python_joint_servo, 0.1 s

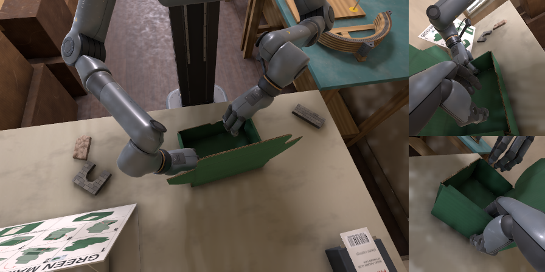R joints 36 39 -35 82 87 -77 -67, 569 -144 827, -1 5 -100, -9 100 5, 3, tips 16 38 122, 24 57 124, 6 58 123, -14 59 120. L joints 22 37 -35 122 54 -70 -12, 488 30 916, 4 -7 -100, -37 92 -8, 39, tips 17 -19 123, 26 -74 125, 6 -74 125, -15 -75 121. Torso joints 677. Base. Camera 827 -144 1520, -45 10 -89, 20 98 1
right.servo_j([0.627, 0.676, -0.605, 1.433, 1.526, -1.336, -1.177])
right.gripper.move(0.003)
right.move_thumb(0.016, 0.038, 0.122)
right.move_index(0.024, 0.057, 0.124)
right.move_middle(0.006, 0.058, 0.123)
right.move_ring(-0.014, 0.059, 0.120)
left.servo_j([0.383, 0.640, -0.611, 2.124, 0.943, -1.221, -0.212])
left.gripper.move(0.039)
left.move_thumb(0.017, -0.019, 0.123)
left.move_index(0.026, -0.074, 0.125)
left.move_middle(0.006, -0.074, 0.125)
left.move_ring(-0.015, -0.075, 0.121)
torso.move(0.677)
base.move(0.000, 0.000, 0.000)

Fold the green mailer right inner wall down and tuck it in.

right.servo_j([0.627, 0.676, -0.605, 1.434, 1.525, -1.335, -1.176])
right.gripper.move(0.000)
right.move_thumb(0.021, 0.064, 0.109)
right.move_index(0.023, 0.041, 0.117)
right.move_middle(0.006, 0.051, 0.119)
right.move_ring(-0.014, 0.056, 0.119)
left.servo_j([0.335, 0.574, -0.689, 2.187, 0.688, -1.222, 0.028])
left.gripper.move(0.040)
left.move_thumb(0.017, -0.018, 0.123)
left.move_middle(0.006, -0.075, 0.125)
left.move_ring(-0.015, -0.074, 0.121)
